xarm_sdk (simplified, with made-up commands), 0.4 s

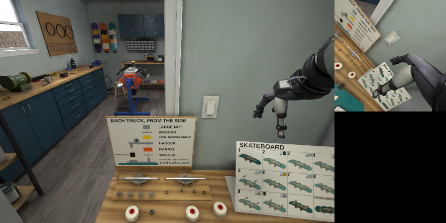R 482 -262 478, 0 0 -100, 100 0 0, 81, tips 13 -11 103, 20 89 104, 5 90 105, -8 34 57. Base. Head 0 25. Camera 142 -1 673, 90 0 -43, 0 -100 0
arm.set_servo_cartesian([482.2, -262.3, 478.1, -180.0, -0.1, 90.0])
arm.set_gripper_position(850)
arm.move_thumb(12.6, -10.6, 103.2)
arm.move_index(19.7, 88.9, 104.3)
arm.move_middle(5.4, 89.6, 105.3)
arm.move_ring(-8.3, 33.7, 56.7)
base.move(0.0, 0.0, 0.0)
head.move(0.0, 25.3)

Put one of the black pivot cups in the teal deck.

arm.set_servo_cartesian([484.4, -262.2, 460.2, -176.4, -0.6, 90.0])
arm.move_thumb(12.5, -10.3, 103.3)
arm.move_index(19.8, 89.0, 104.3)
arm.move_middle(5.5, 89.6, 105.3)
arm.move_ring(-8.0, 33.3, 56.1)
base.move(-0.1, 0.2, 0.0)
